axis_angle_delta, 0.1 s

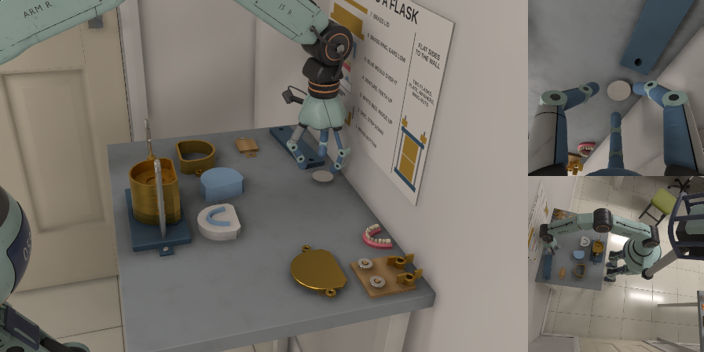R 629 112 45, 4 1 -100, 100 1 4, 56, tips 0 -36 147, 31 18 147, -31 18 147. Base. Camera 245 -788 605, 24 82 -53, 96 -27 3

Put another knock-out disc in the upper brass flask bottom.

position: 0.4 -0.1 -0.5; gripper: 4.9; thumb: 0.0 0.5 0.0; index: -0.5 -0.3 0.0; middle: 0.5 -0.3 0.0
